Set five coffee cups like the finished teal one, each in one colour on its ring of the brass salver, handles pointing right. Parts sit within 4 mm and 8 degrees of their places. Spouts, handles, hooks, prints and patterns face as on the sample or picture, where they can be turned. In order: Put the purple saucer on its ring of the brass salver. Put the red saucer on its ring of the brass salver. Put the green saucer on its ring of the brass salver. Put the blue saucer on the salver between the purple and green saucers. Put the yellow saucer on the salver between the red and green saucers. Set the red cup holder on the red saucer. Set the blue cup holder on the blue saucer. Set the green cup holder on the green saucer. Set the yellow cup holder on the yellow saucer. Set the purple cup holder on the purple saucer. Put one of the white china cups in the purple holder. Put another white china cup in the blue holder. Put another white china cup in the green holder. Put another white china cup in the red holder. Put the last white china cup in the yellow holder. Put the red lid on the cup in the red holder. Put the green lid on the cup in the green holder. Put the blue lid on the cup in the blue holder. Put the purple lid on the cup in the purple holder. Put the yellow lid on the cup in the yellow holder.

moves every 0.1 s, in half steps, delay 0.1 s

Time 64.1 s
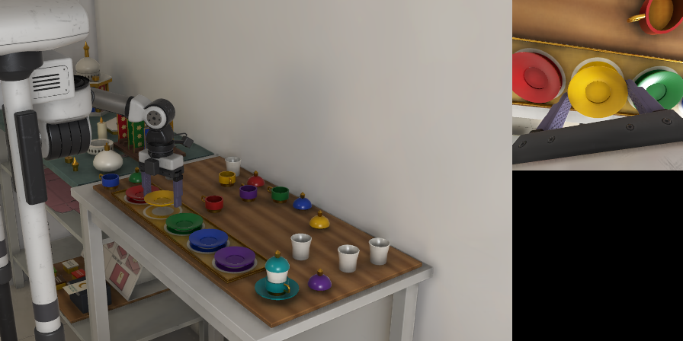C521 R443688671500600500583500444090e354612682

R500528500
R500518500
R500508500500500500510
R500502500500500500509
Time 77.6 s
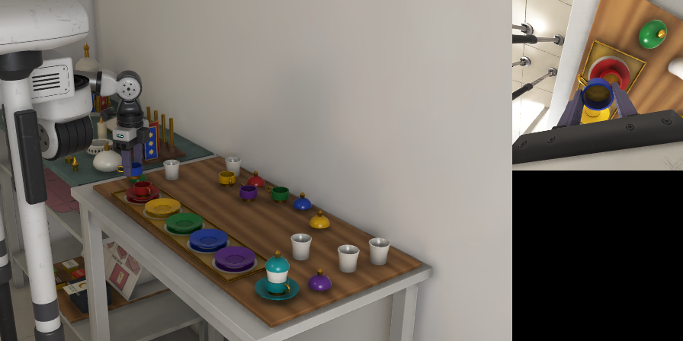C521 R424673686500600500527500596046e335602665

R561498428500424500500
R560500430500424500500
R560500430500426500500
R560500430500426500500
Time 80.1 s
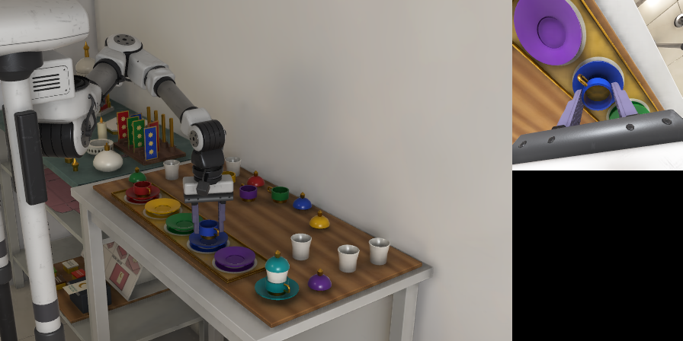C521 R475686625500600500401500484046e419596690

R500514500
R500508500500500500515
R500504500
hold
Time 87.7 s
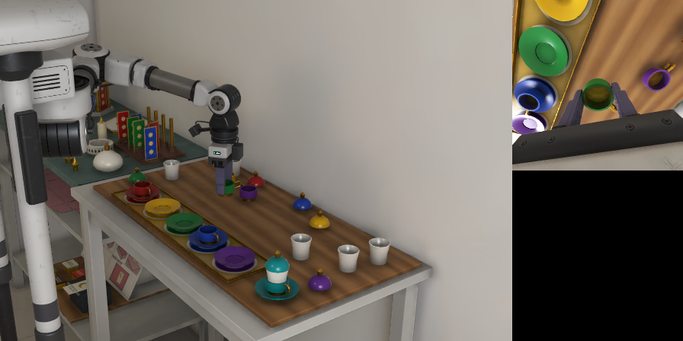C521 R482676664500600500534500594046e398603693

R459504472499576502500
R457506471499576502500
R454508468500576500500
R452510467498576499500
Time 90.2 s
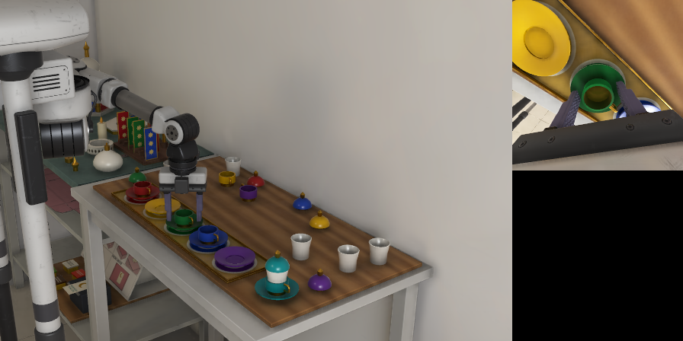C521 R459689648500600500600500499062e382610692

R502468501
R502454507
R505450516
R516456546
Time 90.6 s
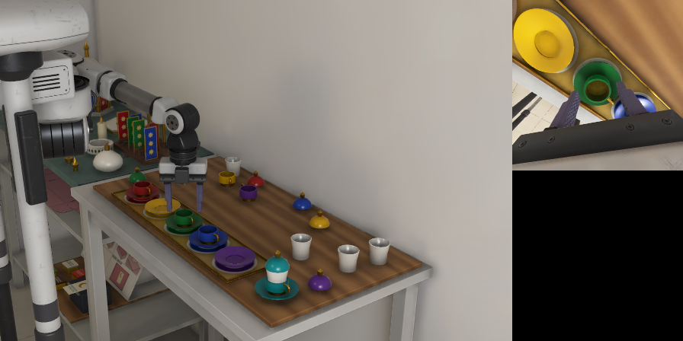C521 R459682649500600500600500499062e381607692

R525468573500502500500
R533480594
R535488603500502500500
R537494605500504500500
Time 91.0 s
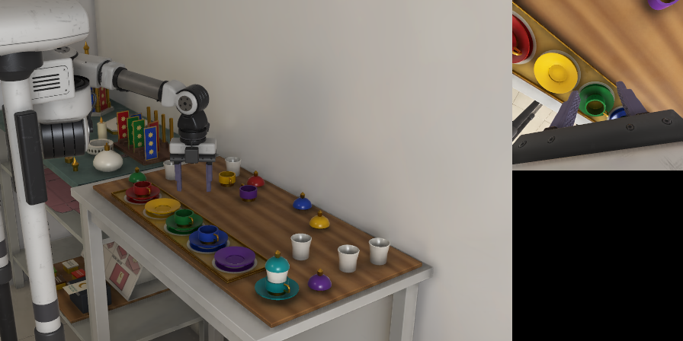C521 R465675666500600500600500498062e378603691

R537498605
R537500605500502500500
R537502605500502500500
R537508605502504501500
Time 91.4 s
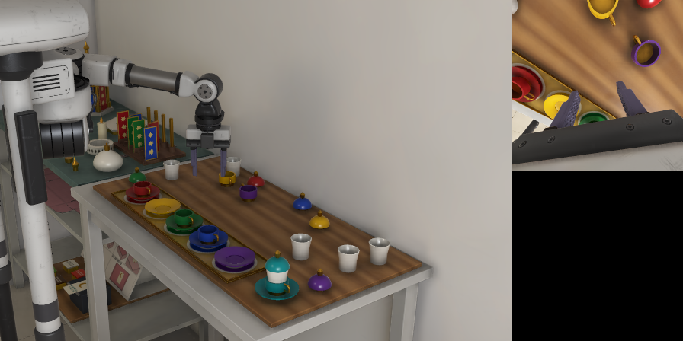C521 R473674689500600499600500496062e382605692

R535512603503504500500
R535518598
R531522585
R524522562
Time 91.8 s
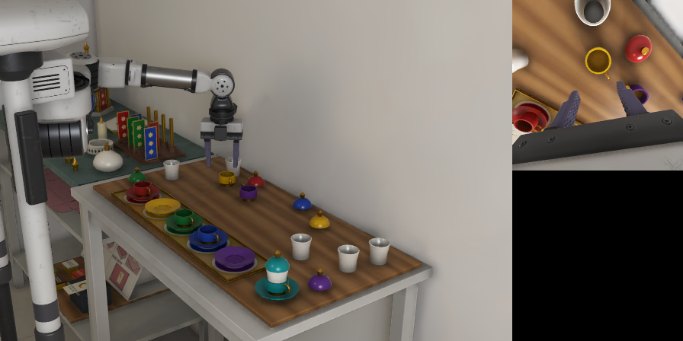C521 R480677710500600499600500494062e391608693

R515518541
R507510520501502498500
hold
hold
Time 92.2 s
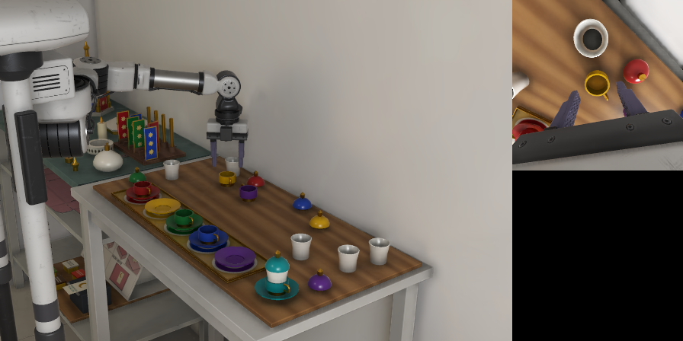C521 R483680718500600500600500493062e396611694

hold
R498518499
R500538497
R500546497
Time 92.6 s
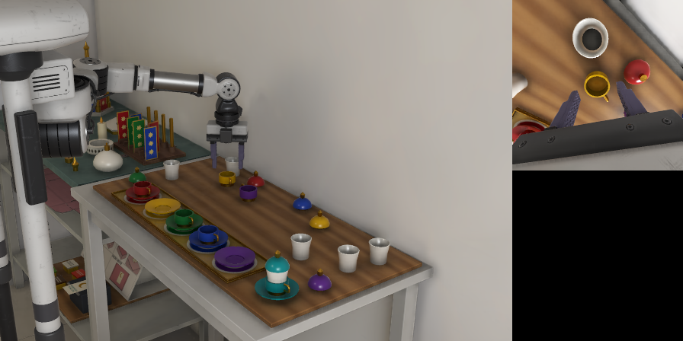C521 R483683718500600500600500493062e396612694

R501542498
R500530500
R500516500
R500506500
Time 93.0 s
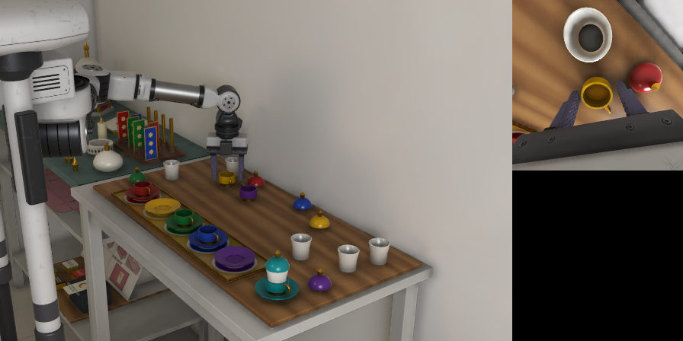C521 R483691718500600500600500493062e396616694

hold
R500500500500500500479
hold
hold
hold
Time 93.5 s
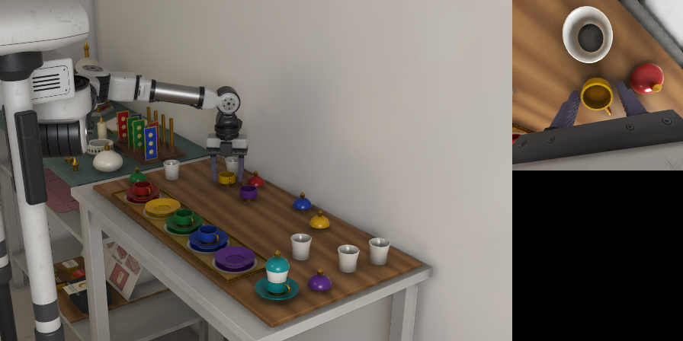C521 R483691718500600500600500493058e396617694

hold
hold
R500500500500500500492
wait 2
R498486499
R496472495
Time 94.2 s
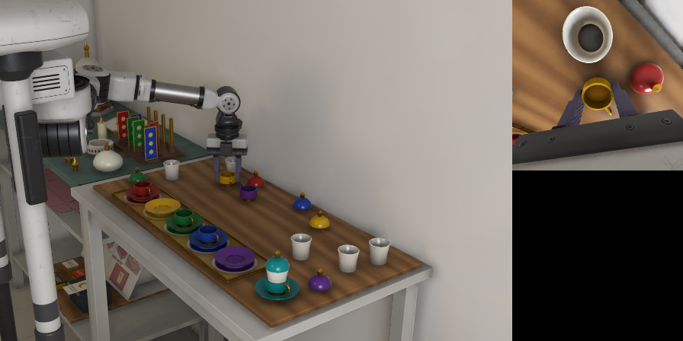C521 R483691718500600500600500493046e396617694

R484458481500496500500
R469452465499492502500
R452460447499490502500e439478492
R441472432500486500500
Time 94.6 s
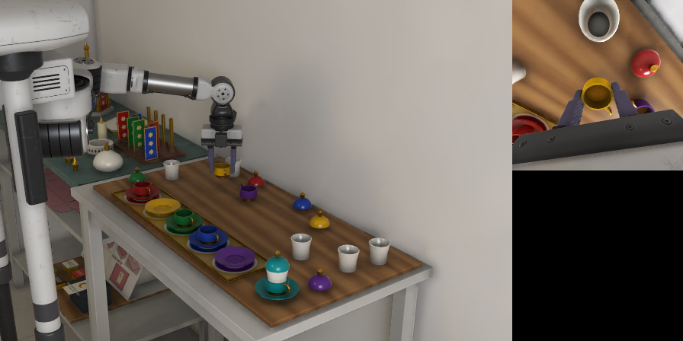C521 R478682712500600500600500497046e392612694

R436484425500484500500
R435492422499482502500
R435498422499482502500
R434500424499482502500
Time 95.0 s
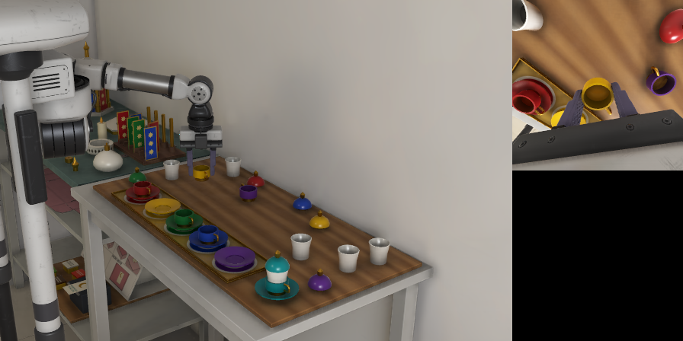C521 R464679696500600501600500509046e376608691

R433502423497482500500
R434506424498482499500
R442510430500484500500
R451514439499488502500
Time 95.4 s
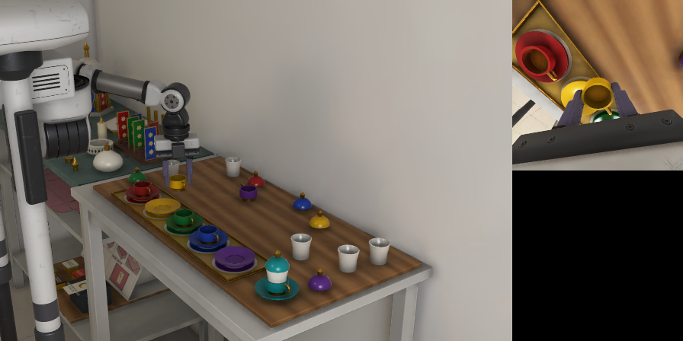C521 R450680680500600500598499522046e362605685

R463516455499492502500
R476516472e477516491
R488512486500498500500e491514496
R495508496
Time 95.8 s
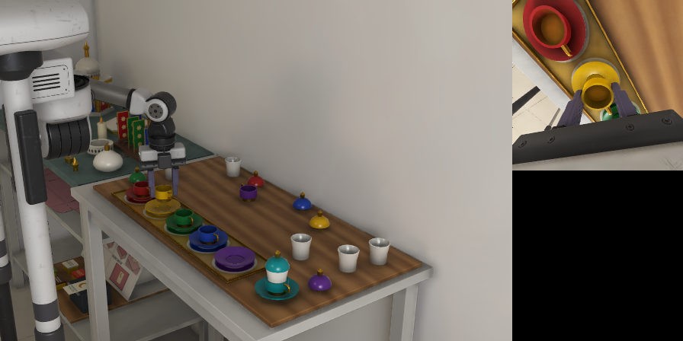C521 R443683671500600500596500527046e355606682

hold
R500502500
hold
hold
R500508500
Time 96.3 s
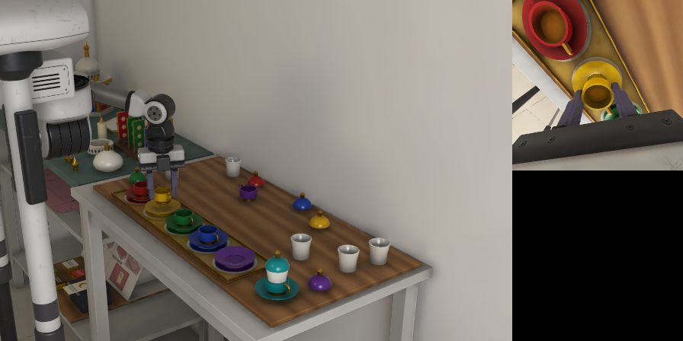C521 R443684671500600500596500527046e355607681

R498518499500498500500
R498522499
R500520497
R501514498
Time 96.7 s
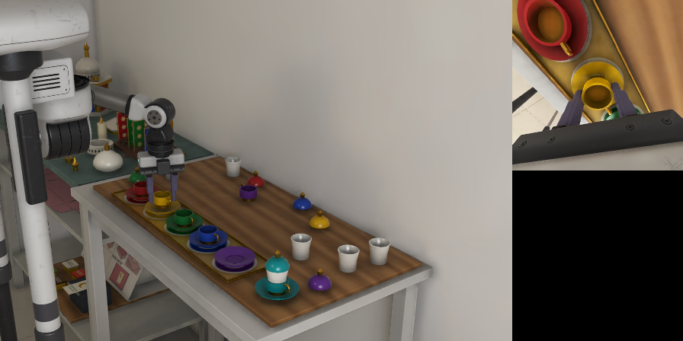C521 R443687671500600500596500528046e355609682

R500508500500500500515
hold
hold
hold
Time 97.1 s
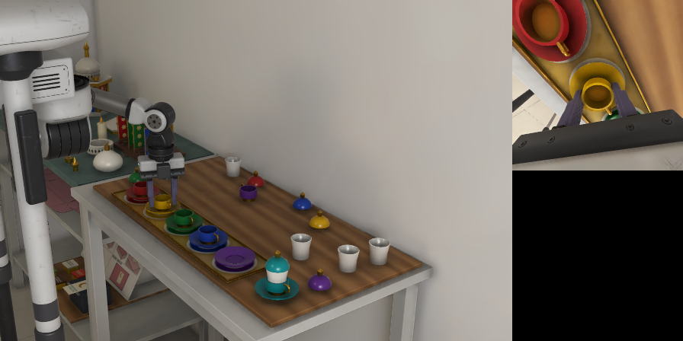C521 R443689671500600500596500528046e355610682

hold
hold
hold
hold
R500484500
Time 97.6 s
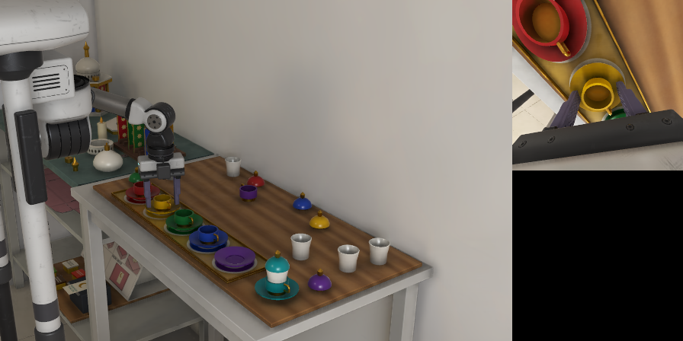C521 R443689671500600500596500528061e355610682

R500468500
R503458500
R509456504498498499500
R530466513498494499500
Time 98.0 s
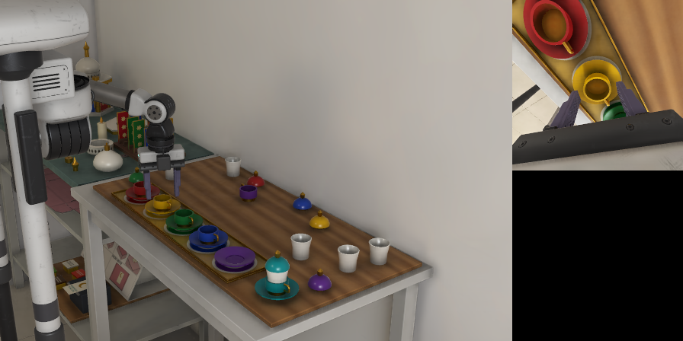C521 R443682671500600500596500528061e355606681

R555478523500490500500
R582488533499484502500
R599494538500478500500
R605498540500474500500
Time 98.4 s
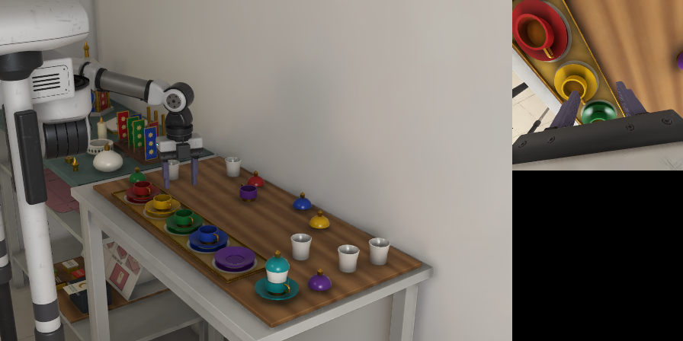C521 R457677676500600499593500537061e365604686

R605500540500474500500
R605502543503474500500
R603504542503474500500
R597508540501476498500
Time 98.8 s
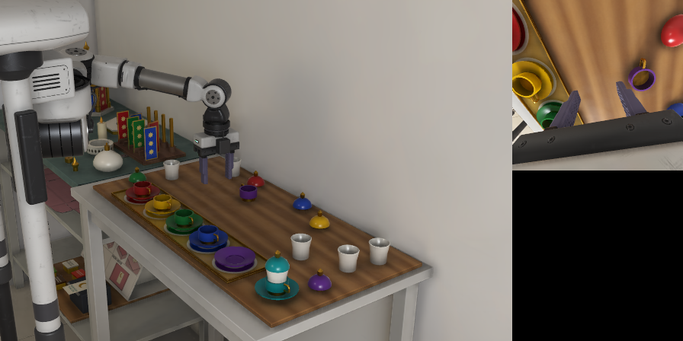C521 R480677685499600500584501555061e388605693

R588512535501480498500
R565514526501488498500
R543512517501494498500
R520508510501496498500
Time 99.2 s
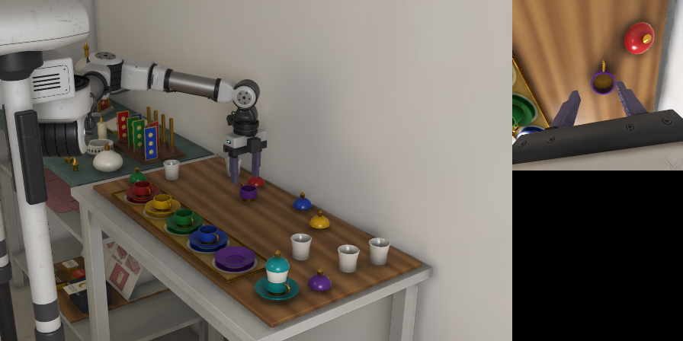C521 R497680691500600499576501565061e406608694

hold
hold
hold
hold
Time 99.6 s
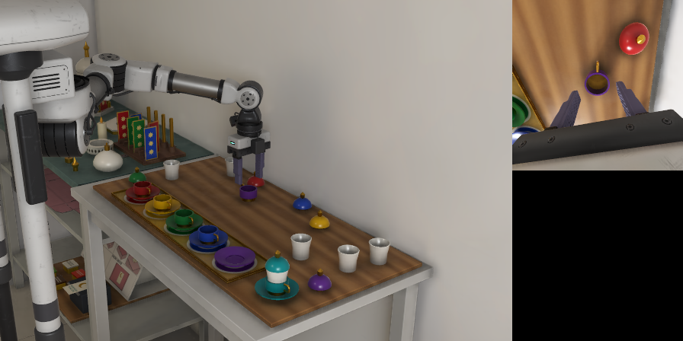C521 R498681692500600500575500566061e408609694

R499518502
R499536502
R500544500
R500542500
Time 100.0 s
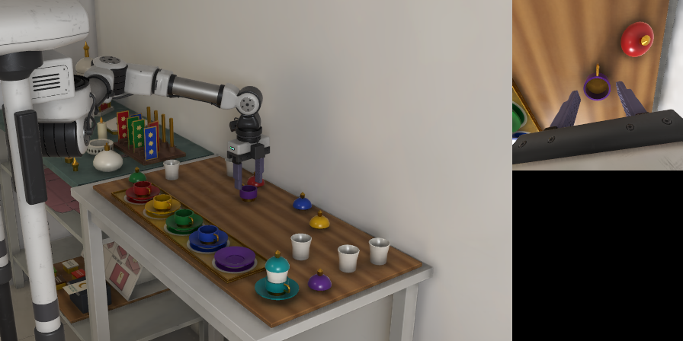C521 R498685692500600500575500566061e408611694

R500530500
R498516499
hold
hold
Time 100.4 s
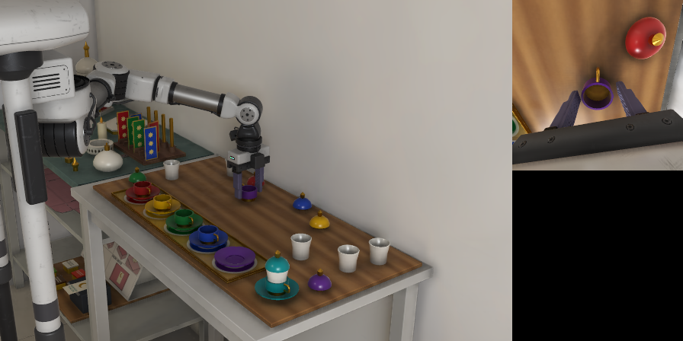C521 R498691692500600500575500566061e409614694

R502500501500500500479
hold
R500500500
hold
hold
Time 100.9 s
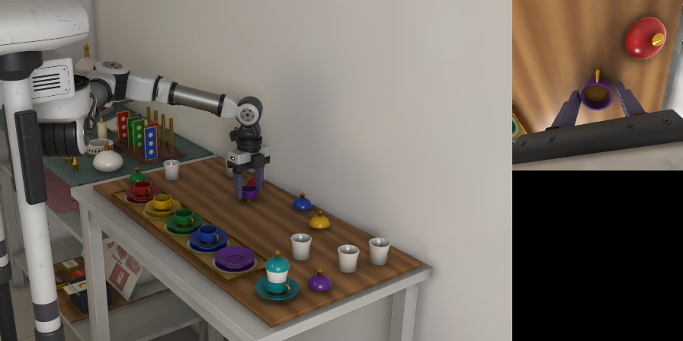C521 R498691692500600500575500566052e409614694

hold
hold
R500500500500500500493
R500500500500500500504
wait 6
R500484497500502500500
R498468489500508500500e497492500
R497456463500528500500
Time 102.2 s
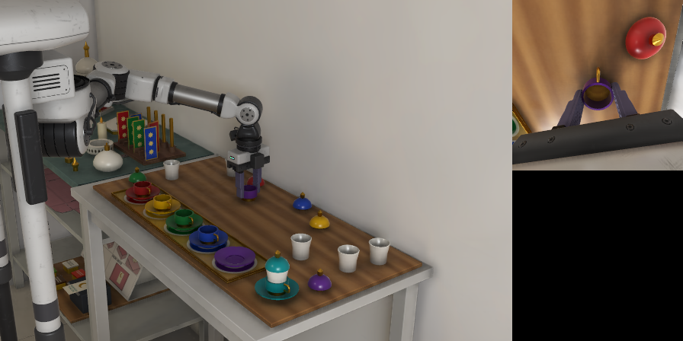C521 R498690692500600500576500565046e409614694

R495454436500550500500
R494464421499566502500
R493474415499574502500
R495486416500578500500
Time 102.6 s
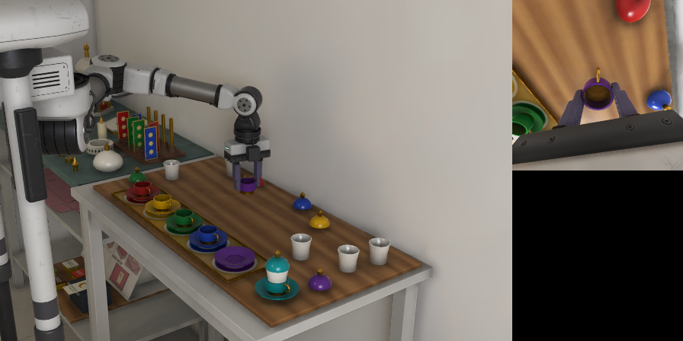C521 R497681680500600500593500537046e408609694

R495490419500578500500
R494494424499578502500
R495496426497578500500
R496498428498578499500
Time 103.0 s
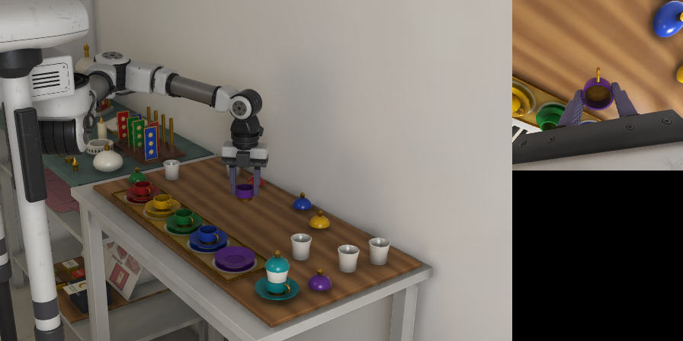C521 R496679663500600500598500479046e411608693

R495500429500578500500
R494500428500578500500
R495500429499578502500
R495500429499578502500e539510491
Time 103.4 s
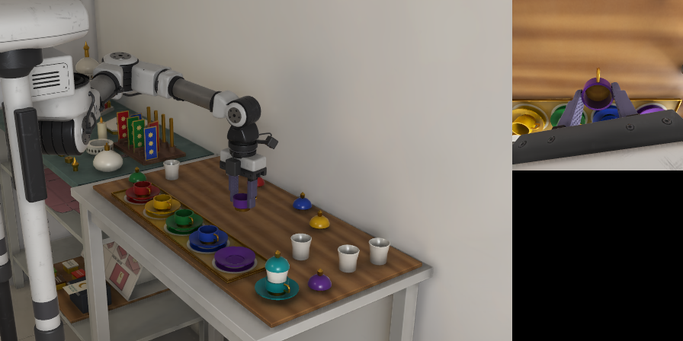C521 R495678647500600500569500428046e417608692

R494500428500578500500
R495500426498578499500
R496502425498578499500
R495506422499578502500
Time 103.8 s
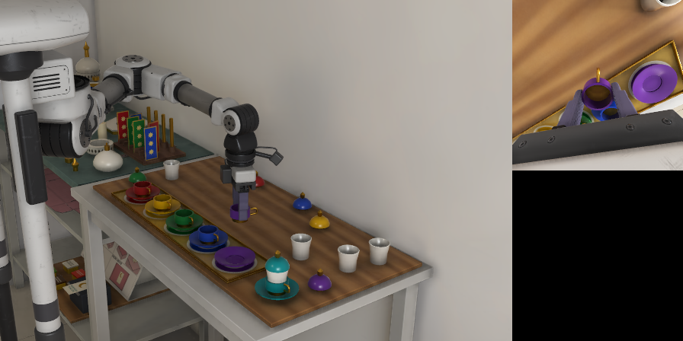C521 R493678631500600500517500401046e425609690

R495508419500576500500
R492510417498574499500
R493514418498570499500
R496516435500552500500
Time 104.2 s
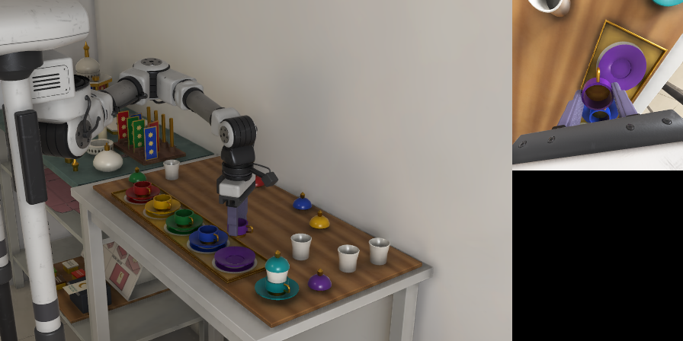C521 R492680614500600500460500408046e438610686

R498516456500534500500
R498512479499516502500
R498508493
R500504500500500500500
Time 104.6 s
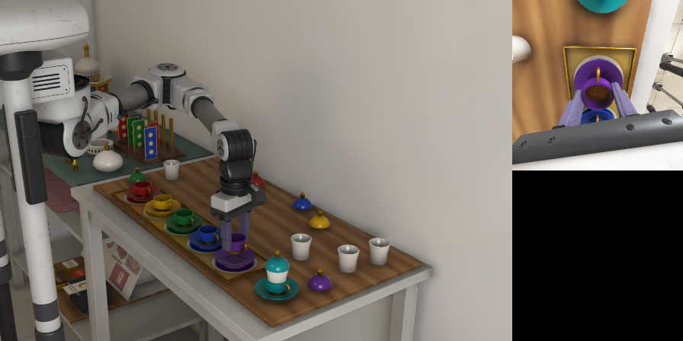C521 R491683603500600500436500423046e447612681

hold
hold
R500508500
R500516497
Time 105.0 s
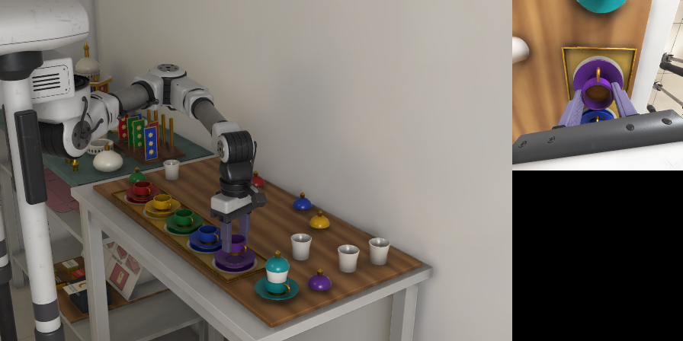C521 R491684603500600500436500423046e447612681

R500522497
R500520500
R500514500
R500508500500500500516
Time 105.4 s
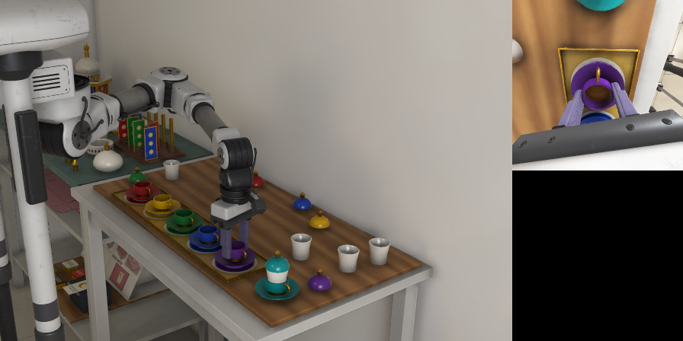C521 R491688603500600500436500423046e448614681

hold
hold
hold
hold
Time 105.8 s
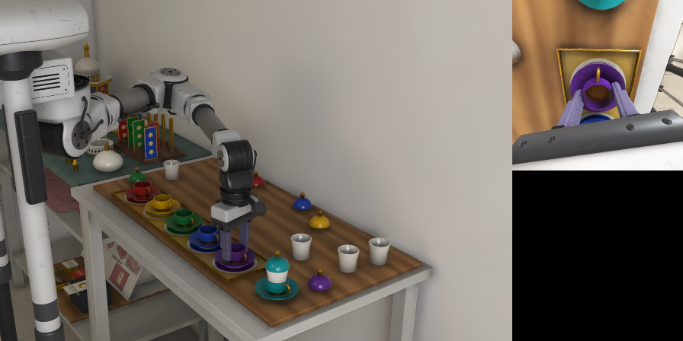C521 R491689603500600500436500423054e448615681

hold
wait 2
R500486500
R500470500
R507456500501498498500e497482500
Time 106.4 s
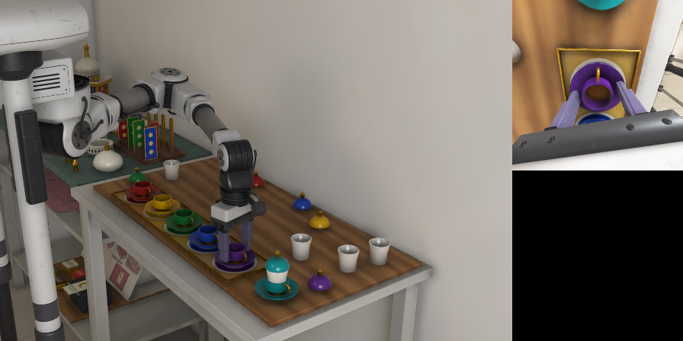C521 R491688603500600500436500423062e448614681

R518446499500494500500e505482496
R547448497500482500500
R574460495500468500500
R588476493500458500500
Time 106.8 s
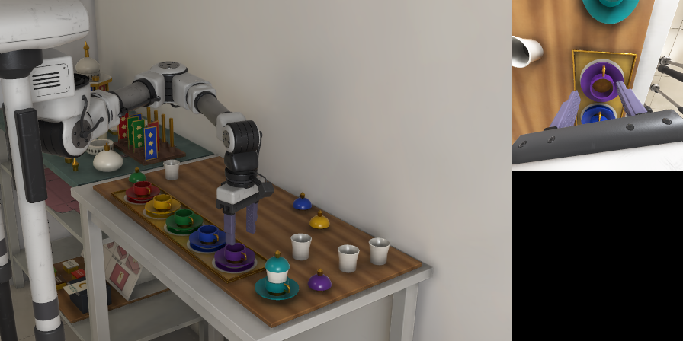C521 R496677602500600500441500419062e449610680

R595484493500454500500
R592492493500452500500
R589498494500452500500
R586502494501452498500
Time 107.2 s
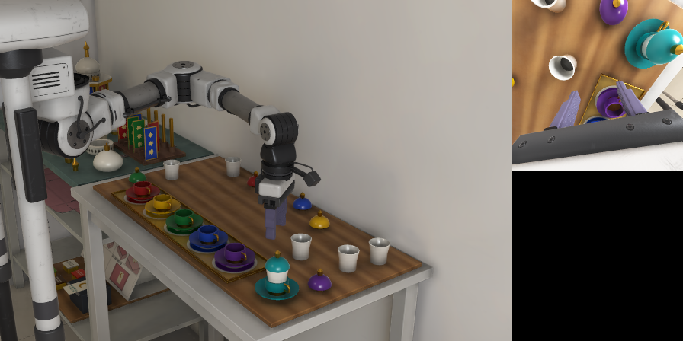C521 R516673601499600500471500404062e459608672

R588504493501450498500
R592506493501450498500
R594510495501452498500
R586516494501458498500
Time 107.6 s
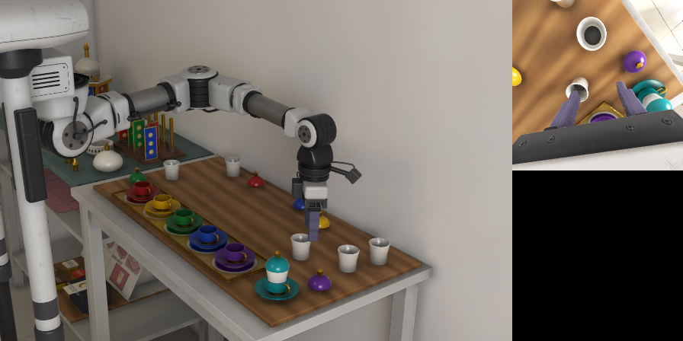C521 R535674599499600500508500400062e469609661

R576520494500466497500
R557518497500476497500
R537516497501486498500
R518510499500494500500
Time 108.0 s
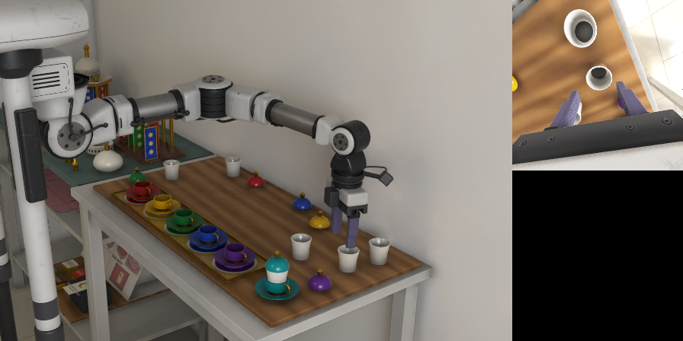C521 R551677598500600500533500406062e477612651

hold
hold
hold
hold
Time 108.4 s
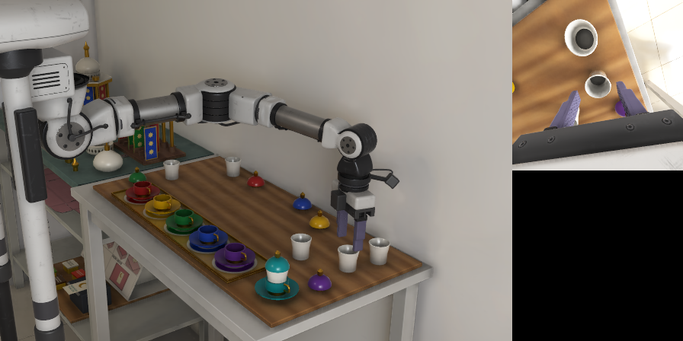C521 R554678598499600500536500407062e479613649

R500514500
R501530498
R501538498
R500534500
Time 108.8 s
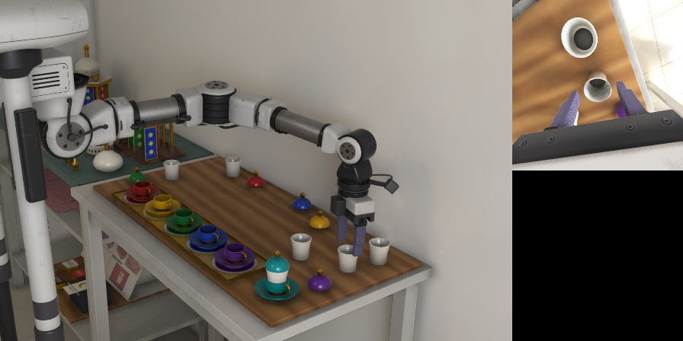C521 R554683598500600500536500407062e479615648

R500524500
R500514500
hold
hold
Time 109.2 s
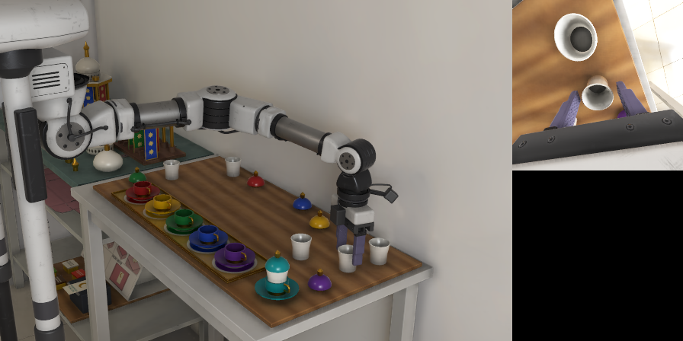C521 R554687598500600500536500407062e479617648

R500500500500500500478
hold
hold
hold
hold
